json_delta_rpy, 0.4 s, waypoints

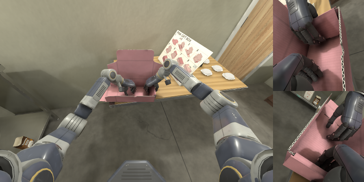R 599 -113 798, 0 -13 -99, 4 99 -13, 29, tips 16 27 123, 21 70 125, 4 72 124, -12 70 122, -28 70 109. L 592 46 790, 0 0 -100, -48 88 0, 33, tips 14 -21 125, 21 -71 126, 4 -67 126, -12 -67 122, -27 -69 109. Base. Head 0 49. Camera 109 0 1365, 66 0 -75, 0 -100 0

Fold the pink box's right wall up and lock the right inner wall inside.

{"right": {"position": {"x": 0.9, "y": -5.5, "z": 0.2}, "rotation": {"roll": 4.8, "pitch": -0.4, "yaw": 0.0}, "grip": 0.07, "thumb": {"thumb_x": -0.1, "thumb_y": 11.9, "thumb_z": -2.1}, "index": {"index_x": -0.8, "index_y": -13.2, "index_z": -2.5}, "middle": {"middle_x": 0.0, "middle_y": -6.6, "middle_z": -0.5}, "ring": {"ring_x": 0.0, "ring_y": -4.2, "ring_z": -1.5}, "little": {"little_x": -0.1, "little_y": -4.7, "little_z": 0.0}}, "left": {"position": {"x": -1.3, "y": 1.7, "z": -11.5}, "rotation": {"roll": 0.3, "pitch": 0.4, "yaw": 0.1}, "grip": 0.30, "thumb": {"thumb_x": -1.0, "thumb_y": -2.9, "thumb_z": -0.1}, "index": {"index_x": 0.0, "index_y": 2.1, "index_z": -0.1}, "middle": {"middle_x": 0.0, "middle_y": 0.1, "middle_z": 0.0}, "little": {"little_x": -0.8, "little_y": 0.3, "little_z": 0.0}}, "base": {"forward": 0.0, "left": 0.1, "turn_left": 0.0}}
